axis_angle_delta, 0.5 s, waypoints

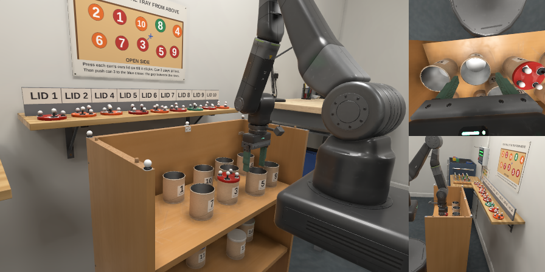R 383 -142 102, 0 0 -100, 6 100 0, 86. Base. Camera -37 589 390, 66 -72 -22, -73 -68 4

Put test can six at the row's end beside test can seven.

position: 6.5 4.2 2.6; rotation: -0.01 0.04 -1.00 3.9; gripper: 8.5
base: 0.0 0.0 0.0
